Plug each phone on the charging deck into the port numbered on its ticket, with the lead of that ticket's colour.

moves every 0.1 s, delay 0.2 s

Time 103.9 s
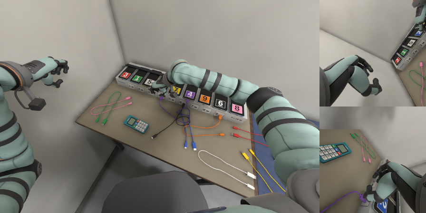C555 R501614349504600507408501538014t514521591i514558591m506537562e586571305 L421567326486588546470541414012t514478590i514443592m505464562e398601258 E491546

hold
hold
hold
hold
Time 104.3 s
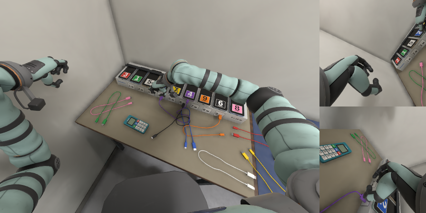C555 R501614349504600507408501538014t514521591i514558591m506537562e586571305 L421567326486588546470541414012t514478590i514443592m505464562e407605262 E491546

B500501496
B499503488
B497506478
B496508469
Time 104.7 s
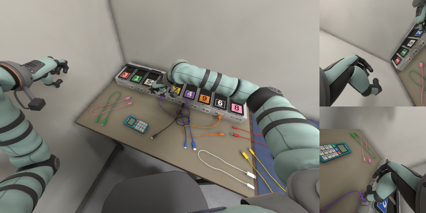C555 R501614349504600507408501538014t514521591i514558591m506537562e586571305 L421567326486588546470541414012t514478590i514443592m505464562e407604261 E491546

B495510461
B494513452
B494515445
B493516439
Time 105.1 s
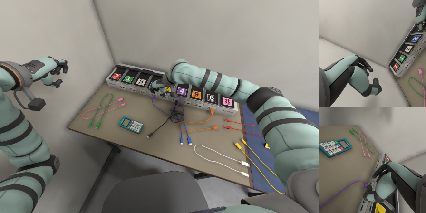C555 R501614349504600507408501538014t514521591i514558591m506537562e585571307 L421567326486588546470541414012t514478590i514443592m505464562e407604260 E491546

B492518433
B492519428
B492520424
B492521421
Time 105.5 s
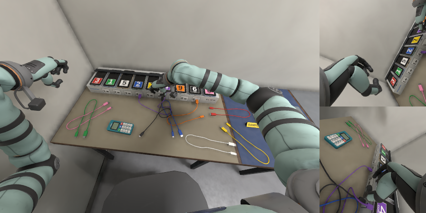C555 R501614349504600507408501538014t514521591i514558591m506537562e584571308 L421567326486588546470541414012t514478590i514443592m505464562e407604260 E491546

B492521420
B491521420
B491521421
B492520423
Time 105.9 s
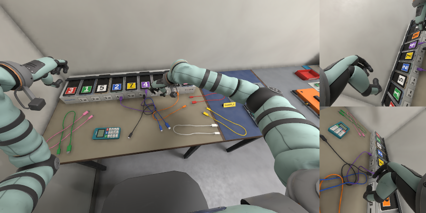C555 R501614349504600507408501538014t514521591i514558591m506537562e584571308 L421567326486588546470541414012t514478590i514443592m505464562e407604260 E491546

B492520426
B492519430
B493517435
B493515441
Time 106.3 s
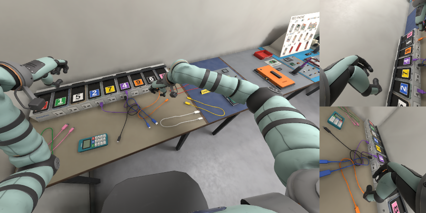C555 R501614349504600507408501538014t514521591i514558591m506537562e584571308 L421567326486588546470541414012t514478590i514443592m505464562e407604260 E491546

B494514448
B495512455
B496509464
B497507473
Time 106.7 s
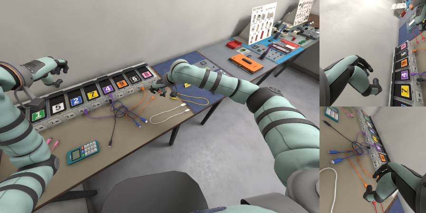C555 R501614349504600507408501538014t514521591i514558591m506537562e585571307 L421567326486588546470541414012t514478590i514443592m505464562e407604261 E491546

B498505482
B499502491
hold
hold
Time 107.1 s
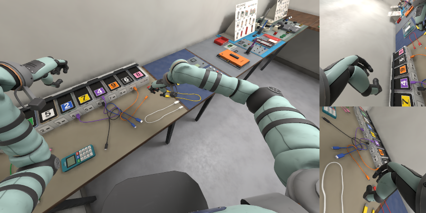C555 R501614349504600507408501538014t514521591i514558591m506537562e586571305 L421567326486588546470541414012t514478590i514443592m505463562e408604262 E491546

hold
hold
R498499496500504500500
R495499493500509500500
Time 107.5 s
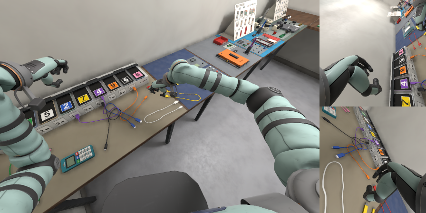C555 R501614349504600507408501538014t514521591i514558591m506537562e586571305 L421567326486588546470541414012t514478590i514443592m505464562e407604262 E491546

R490500489500515500500
R487501485501520500500
R484501482501526499500
R481501480500530500500
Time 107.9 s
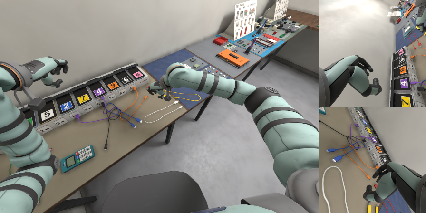C555 R498615346505600506416501554014t514521591i514558591m506537562e585572305 L421567326486588546470541414012t514478590i514443592m505464562e407604262 E491546

R479501479501532500500
R479501478501533500500
R480501478500533500500
R480502478500532500500
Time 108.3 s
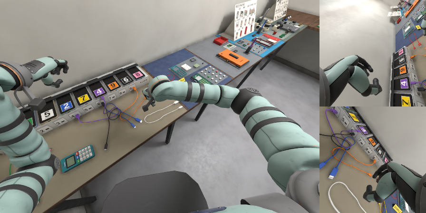C555 R489616337508600505448501585014t514521591i514558591m506537562e575575307 L421567326486588546470541414012t514478590i514443592m505464562e408604262 E491546

R481503479501531499500
R483504481501529499500
R487507485501524499500
R491511489500517500500
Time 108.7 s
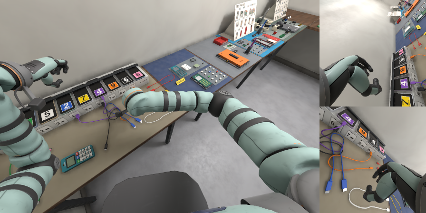C555 R481618328510599501492500600014t514521591i514558591m506537562e555579308 L421567326486588546470541414012t514478590i514443592m505464562e408604262 E491546

R495516493500510500500
R499520496500505500500
R501520498
R501517499
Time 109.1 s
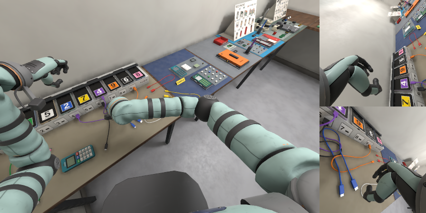C555 R477625324511599498515500599014t514521591i514558591m506537562e544582305 L421567326486588546470541414012t514478590i514443592m505464562e408604262 E491546

R501512499
R501507499
hold
hold
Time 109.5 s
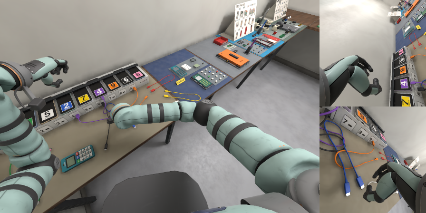C555 R477632324511599498516500599014t514521591i514558591m506537562e543586303 L421567326486588546470541414012t514478590i514443592m505464562e408604262 E491546

hold
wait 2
R503498499
hold
hold
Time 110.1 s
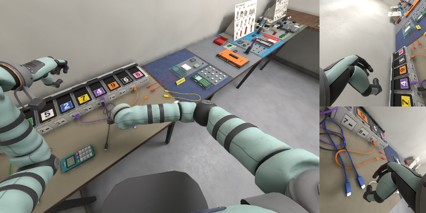C555 R477632324511599498515500599014t514521591i514558591m506537562e543586303 L421567326486588546470541414012t514478590i514443592m505464562e408604262 E491546

hold
R499502500t500499500i500501500
R497507502500499500500
R495512503500498500500
